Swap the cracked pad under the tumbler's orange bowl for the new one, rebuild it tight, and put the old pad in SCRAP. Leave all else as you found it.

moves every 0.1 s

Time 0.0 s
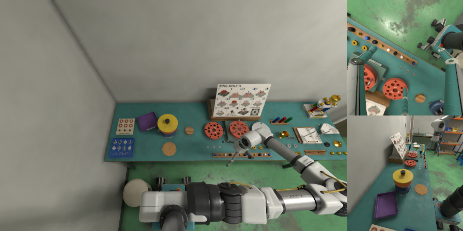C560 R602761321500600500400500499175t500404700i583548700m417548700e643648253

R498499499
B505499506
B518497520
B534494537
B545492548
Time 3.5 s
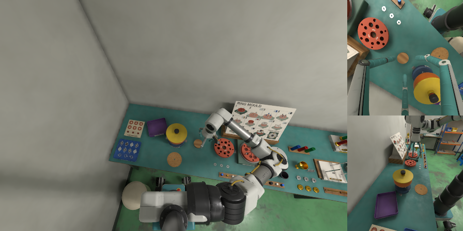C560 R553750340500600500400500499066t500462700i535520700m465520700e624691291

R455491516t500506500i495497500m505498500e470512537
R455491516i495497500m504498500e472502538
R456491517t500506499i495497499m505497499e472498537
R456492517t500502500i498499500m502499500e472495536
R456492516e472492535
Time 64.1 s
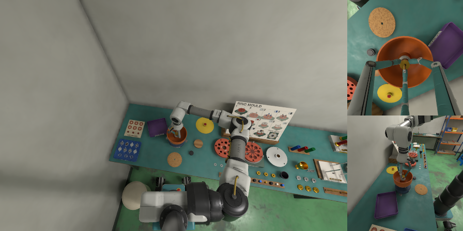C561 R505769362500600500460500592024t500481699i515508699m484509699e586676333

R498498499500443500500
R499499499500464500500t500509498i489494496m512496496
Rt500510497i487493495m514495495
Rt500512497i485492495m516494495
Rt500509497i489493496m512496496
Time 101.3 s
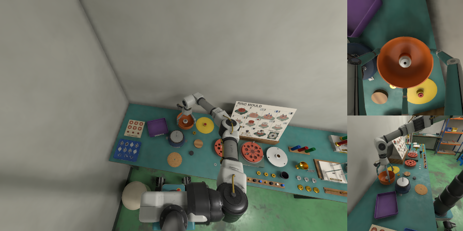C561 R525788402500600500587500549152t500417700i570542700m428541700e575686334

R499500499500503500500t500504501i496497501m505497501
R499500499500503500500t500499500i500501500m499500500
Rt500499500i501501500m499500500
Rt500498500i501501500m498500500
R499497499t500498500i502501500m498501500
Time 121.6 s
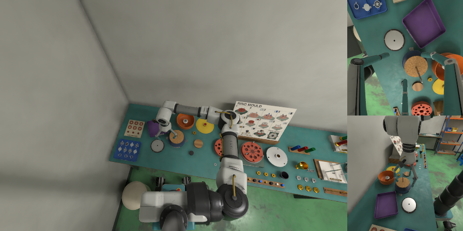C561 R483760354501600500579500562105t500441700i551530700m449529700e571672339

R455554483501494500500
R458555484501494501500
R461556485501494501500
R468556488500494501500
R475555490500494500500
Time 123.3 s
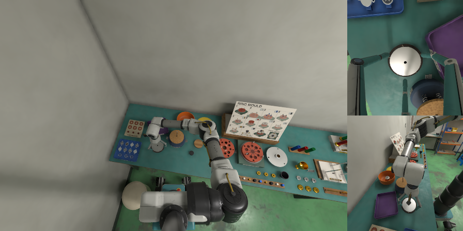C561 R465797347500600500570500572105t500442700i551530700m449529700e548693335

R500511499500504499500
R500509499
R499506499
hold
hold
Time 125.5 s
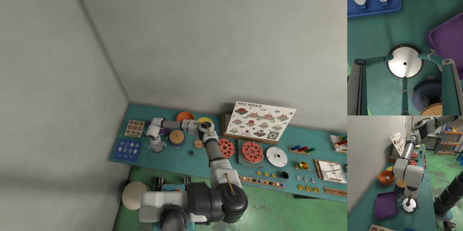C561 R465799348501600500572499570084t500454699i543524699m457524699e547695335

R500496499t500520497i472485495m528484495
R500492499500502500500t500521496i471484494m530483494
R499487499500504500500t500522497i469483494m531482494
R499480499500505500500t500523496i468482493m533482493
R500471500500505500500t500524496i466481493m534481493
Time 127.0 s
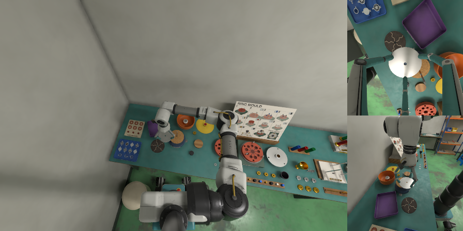C561 R485757355500600500583500556084t500455699i543525700m457525700e572672339

R553473518500505500500t500537491i451472484m549471484
R549481516500505499500t500538491i450471484m551470484
R538494512500505499500i448470483m552470483
R525504508500504499500t500539490
R512508504
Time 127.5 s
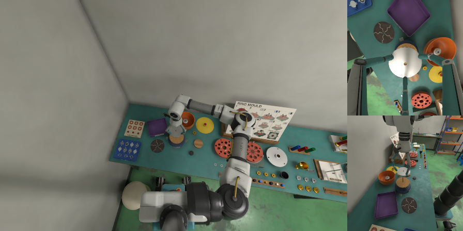C561 R503751361500600500586500550084t500455698i543525700m457525700e587668335

R504507501500502499500
hold
hold
R499499499500500500500
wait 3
R498503499
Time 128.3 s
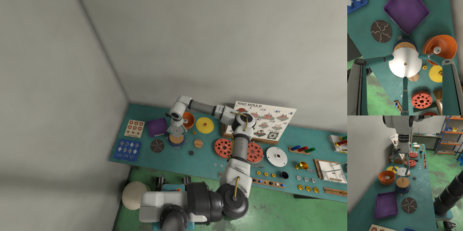C561 R505753362501600500587500549084t500456698i543525700m457525700e588669334

R499509499
R499517499
R499523499500500501500
R498527498
R499530498
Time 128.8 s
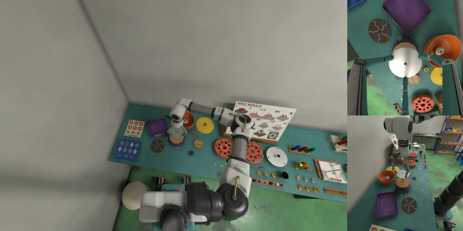C561 R505761362500600499587500549084t500456698i543525700m457525700e587672333

R499528499501500500500
R499523499
R499514499
hold
hold
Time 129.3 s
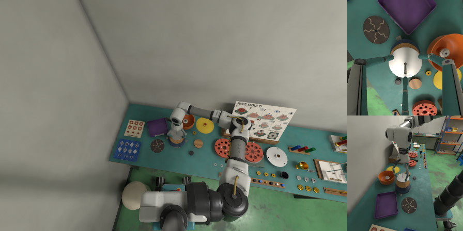C561 R505769362500600500587500549084t500456698i543525700m457525700e586677333

R499499499
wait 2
R499507499
R499516499
R499525499
R499528499
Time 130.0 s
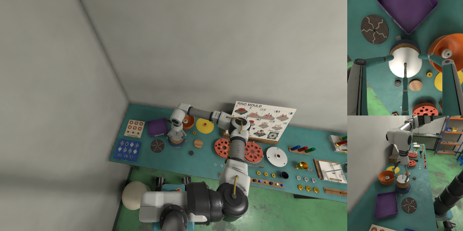C561 R505773362500600500587500549084t500456698i543525700m457525700e586679333

R499525499
R499519499
hold
R499504499
hold
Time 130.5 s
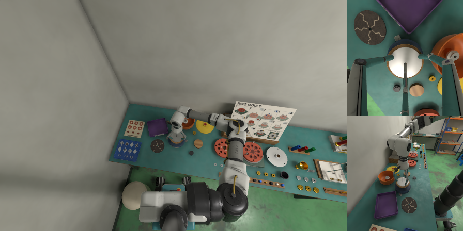C561 R505782362500600500587500549083t500456698i543525700m457526700e584683332

hold
R499500499500502500500t500534492i453472485m547471485
R499500499500504500500t500516498i473484495m527483495
Rt500496501i497498500m503497500
Rt500488501i506503500m494502500
R499499499t500487501i507504500m493504500
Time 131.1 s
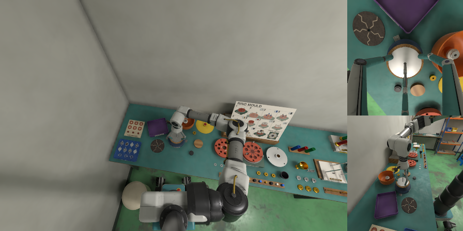C561 R505782362500600500589500546085t500452699i543525700m457525700e584683332

R499498499t500494501i503502500m497501500
R499490499500498500500t500498500i503502500m496502500
R499480499500497500500t500495500i505503500m494503500e505487502
R499466499500497500500t500488500i511506500m489507500
R500456499t500484500i514508500m486508500
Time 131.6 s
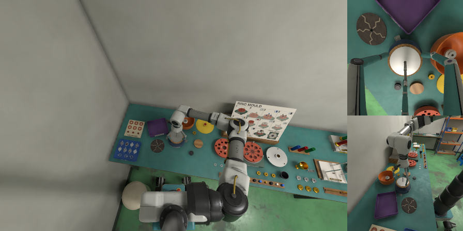C561 R505778362500600500588500548106t500441700i551529700m449529700e585680332

R499448499t500483500i515509500m485509500
R500444499t500483500i515509500m485509500
R499442500t500483500i515509500m485509500
R500441502t500485500i513508500m487507500
R505444510
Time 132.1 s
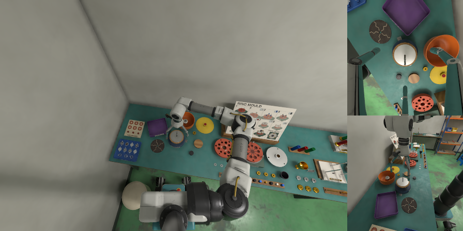C561 R505755362500600500587500549167t500410700i578545700m422545700e588669334

R510451521
R517475533
R521500543
R524523547
R524535547
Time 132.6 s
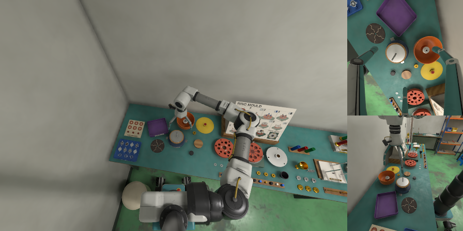C561 R511745374500600500587500548174t500406700i581547700m419546700e589665334

R524540546
R523543544501501500500
R522544543
R520546540
R517547534
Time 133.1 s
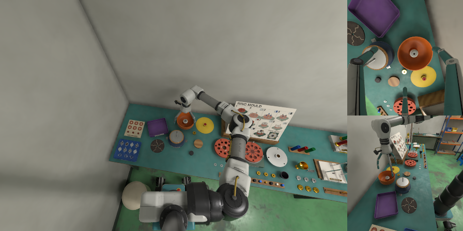C561 R521764394500600499588501548174t500406700i581547700m419546700e584673334

R514546527
R509539517
R505530510
R502519503
R500510501
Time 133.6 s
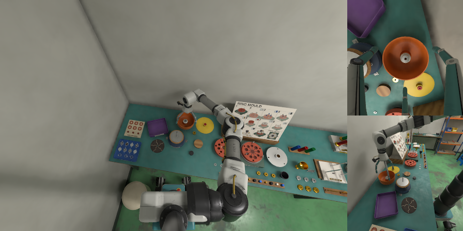C561 R525780402500600500588500548174t500406700i581547700m419546700e578681335

hold
hold
hold
hold
R499508499
R499517499t500502500i499499500m502499500
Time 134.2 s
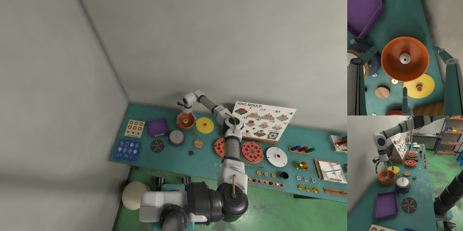C561 R525782402500600500588500548174t500406700i581547700m419546700e577682335

R499522499t500507500i494496500m507496500
R499519499t500511500i491494500m510495500
R499512499t500510499i491495499m509495499
Rt500510499i491495499m509495499
Rt500501501i498499501m502498501
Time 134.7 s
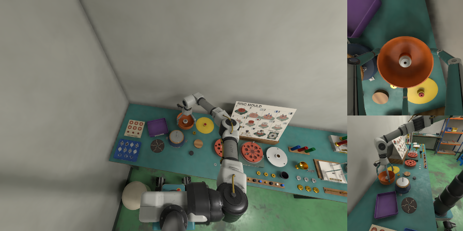C561 R525789402500600500588500548154t500416699i572542699m428542698e575685334

R500500499t500507502i491494503m510494503
Rt500513504i483490505m518489505
Rt500516503i481489504m521488504
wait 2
R500490499
R500480499
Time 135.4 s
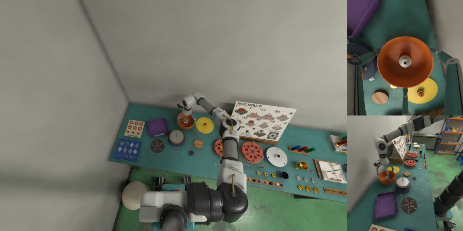C561 R526788402500600500588500548152t500417700i571541700m429542700e575685334

R499465500
R498455499500500500500
R498446497
R497441495m519487503
R494437489
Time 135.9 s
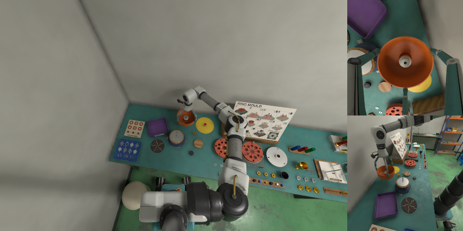C561 R525769401500600500588500548152t500417700i571541700m429542700e581676335

R491436481
R485439471
R481443463
R476450454
R473456448
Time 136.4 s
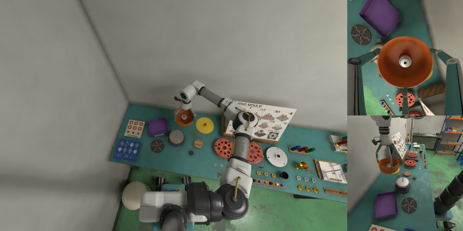C561 R518746389500600501588500548152t500417700i571541700m429542700e588665334

R471463444e509482498
R470468442
R471478442
R472488445
R479502459
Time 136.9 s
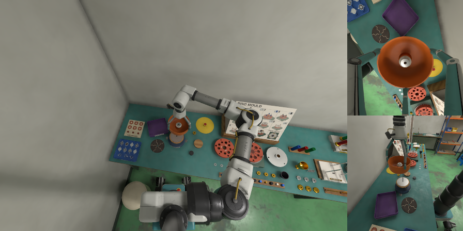C561 R507736366500600501588500548152t500417700i571541700m429542700e590659334

R487512474
R494513488
R497509495
hold
hold
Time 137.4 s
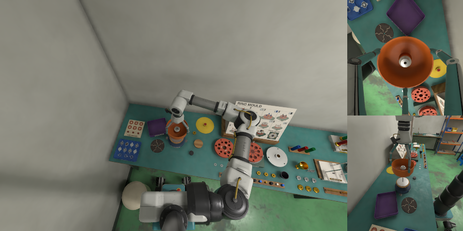C561 R505741362500600500588500548152t500417700i571541700m429542700e589662334

R499499499
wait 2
R499503499
R499508499
R499515499
R499521499m520486503
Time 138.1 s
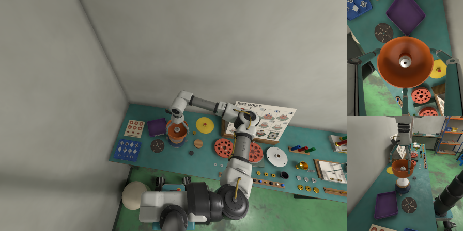C561 R505743362500600500588500548152t500417700i571541700m429542700e589663334

R499527498
R499531498
R499529499
R499524498
R499514499
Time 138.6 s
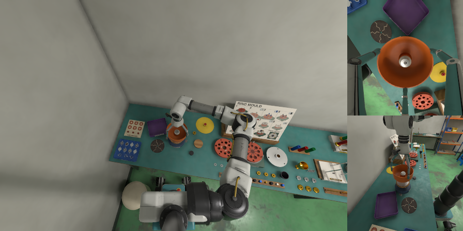C561 R505755362500600500588500548152t500417700i571541700m429542700e588669334

hold
hold
hold
hold
R498506499
R498514499
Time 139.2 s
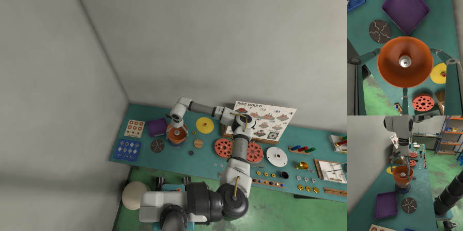C561 R505757362500600500588500548152t500417700i571541700m429542700e588670334

R499522499
R499524499
R499522498
R499516498
R499509499
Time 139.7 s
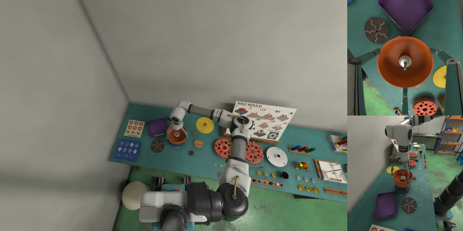C561 R505766362500600500588500548152t500417700i571541700m429542700e587675333

hold
R499500499
hold
hold
R499499499500498500500t500507501i491495501m510493502
R499499499500497500500t500499500i500499500m501500500
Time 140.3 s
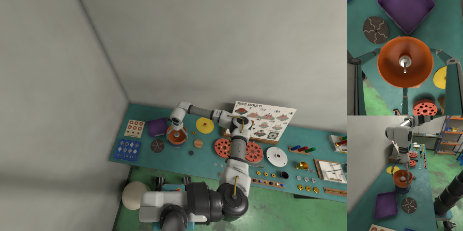C561 R505768362500600500588500548153t500417700i571542700m428542700e586676333

R499499499500497500500i501500500m499500500
Rt500499500i501501500m499501500
Rt500499500i502501500m498501500
R499497499t500498500m498501500
R499489499t500494500i505503500m495503500
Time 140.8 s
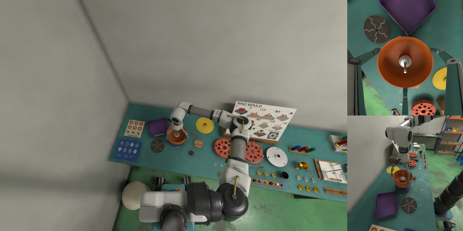C561 R505768362500600500586500550159t500414699i574543700m425543699e587676333

R499478499500499500500
R499463499500498500500i504502500
R500451499500496500500m499500500
R503441500500495500500
R510440502500494499500t500503500i498499500m503498500
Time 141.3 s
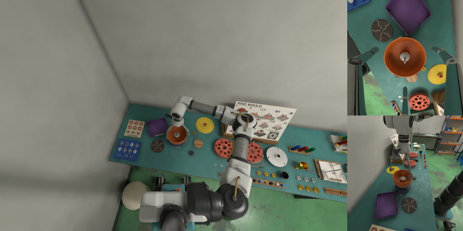C561 R505754362500600500585500553170t500409699i579546700m421546699e589669334

R526449508500494499500t500509500i493496500m508495500
R542463514500494499500t500512500i491494500m511494500
R556482520500494500500t500512500i491495500m510494500
R563497522499494500500t500512500i491495500m510494500
R565510523499494500500t500512500i491495499m511494500e538499474
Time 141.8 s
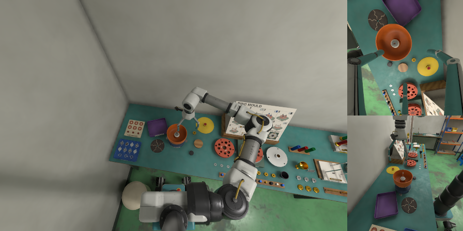C561 R525741369500600500579500561135t500427700i566538700m436537699e601661328

R563519522500495500500t500512500i491495500m511494500
R554532518500494500500t500512500i490494500m511494500
R542544514501494499500t500512500i489494500m511494500
R526552508500494499500t500512500i490494500m511494500
R513555504501494499500t500512500i490494500m510494500
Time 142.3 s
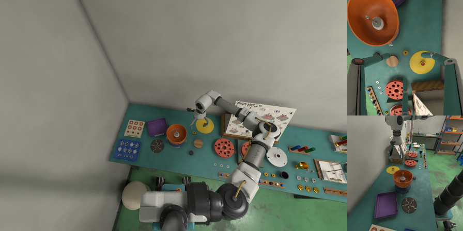C561 R543754376500600500574500567101t500445700i551530700m452528699e610665320

R504554501500494500500t500512500i490494500m510494500
R500552499501494500500t500512500i490494500m510494500
R499551499501494500500t500512500i490494500m510494500
R499551499501494500500t500512500i490494500m510494500
R499551499501495500500t500512500i490494500m510494500
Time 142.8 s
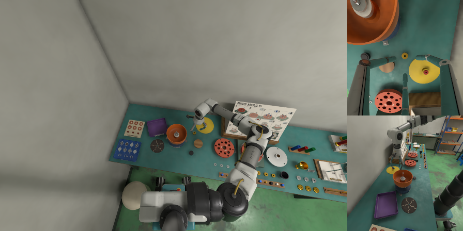C561 R544779376500600500568500574060t500466700i534520700m469518699e607675320

R499549499500494500500t500505500i489494500m509495500
R499543499500494500500t500505500i491495500m504497500
R499534499500494500500t500502500i495497500m503498500
R498521499t500503499i498499499m503498499
R499511498t500507498i492496498m510495498
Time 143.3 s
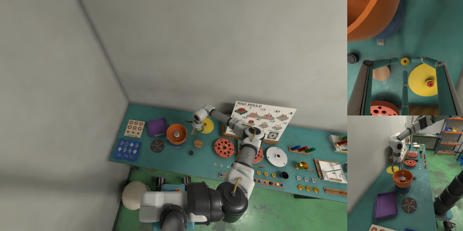C561 R544794376500600499562501578043t500473699i525514700m476514699e603684321

Rt500500501i499499500m500500501
Rt500498501m498501501
hold
Rm498501500
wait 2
R499506498501500499500
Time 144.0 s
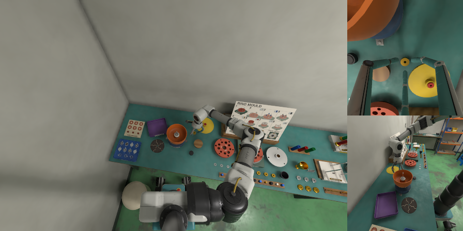C561 R544795376500600500562500578042t500472700i523513699m476514700e603684321

R499513498t500503500i498499500m503498500
R499517498t500505500i496498500m505497500
R499515499t500505500i496498500
R499509499t500505500i496498500m505497500
Rt500505500i496498500m505497500
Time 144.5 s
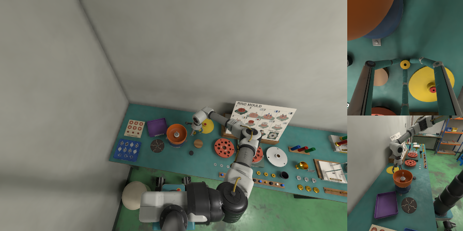C561 R544800376501600500562499578031t500478700i519511699m482511700e601687321

Rt500505500i496498500
Rt500501500i496498500m501500500
Rt500505498i494496498m507496497
Rt500510496i488492495m514492495
hold
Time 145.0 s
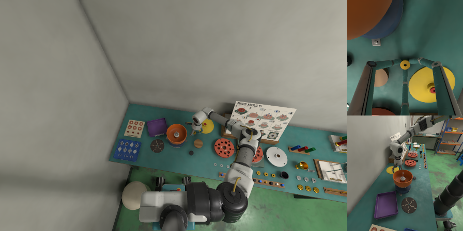C561 R544801376501600500562499578025t500481699i517509699m484510699e601687321

Rt500510497i488494496
R499494499500496500500m512492496
R499485499500489500500
R499472499500482500500
R499460499500478500500e512478500
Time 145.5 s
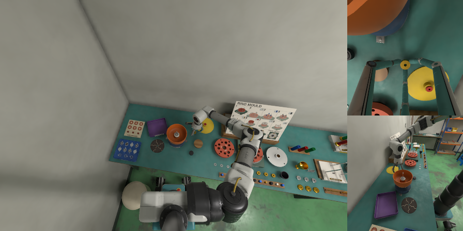C561 R544796376500600500551499586025t500481699i517510699m484510699e602685320

R496450498500476500500i487493495m513491495e513472501
R492442496500476500500t500511497i485492495m515490494
R484439494500476500500t500512496i484491494m516489493
R475439490499476500500t500513496i483491494m517489493
R466444487499476500500
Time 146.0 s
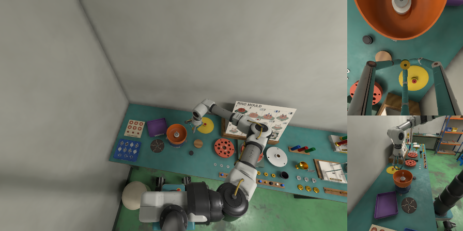C561 R539773374500600501519499598024t500482699i516510699m484509699e606673322

R457450484499476500500
R449457481500476500500
R443463479500476499500
R441468478500476499500
R442473478500476500500
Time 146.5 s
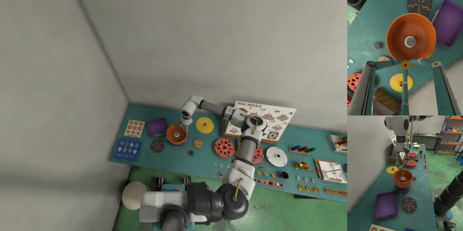C561 R518757366500600501485499599024t500482699i516510699m484509699e598667329

R450479481500476500500
R461487485499476500500
R474494489499480500500
R486499494
R494501497500494501500
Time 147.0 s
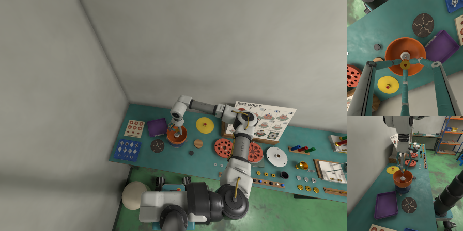C561 R505753361500600500459500591024t500482699i516510699m484509699e589665334

hold
hold
hold
R499503499500500499500
R499509499
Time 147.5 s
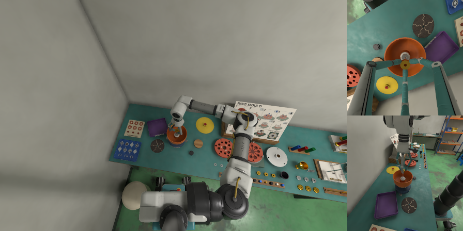C561 R505754362500600500458500591024t500482699i516510699m484509699e589666334

R499518499
R499524499
R499528499
R499528499501500500500
R499523499e498509499
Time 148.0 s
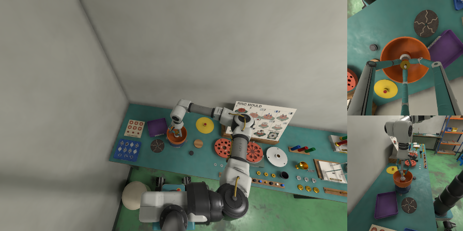C561 R505763362500600500458500591024t500482699i516510699m484509699e587671334

R499517498t500510497i485492494m514490494
R499509499t500508498i488494496m512492496
hold
hold
hold
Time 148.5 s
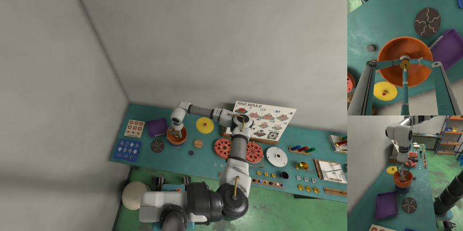C561 R505768362500600501458499591025t500481699i517510699m484509699e586672334

R499500499500522500500
R499500499500545500500
R499500499500562500500t500510498i486493495m513490495
R499500499500568500500t500511497i484492494m515489494
R499500499500570500500t500513496i482491493m517488493
